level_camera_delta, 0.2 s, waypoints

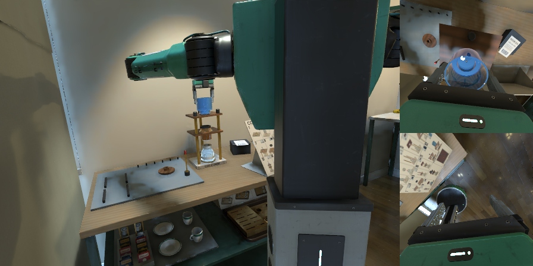R 691 -10 961, 0 100 0, 99 0 -16, 110. L 17 86 1185, -1 100 0, 93 1 37, 90. Base. Camera 461, -2 22 98, 100 7 0

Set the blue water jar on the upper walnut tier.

R500500500500500500500 L500513500500500500490
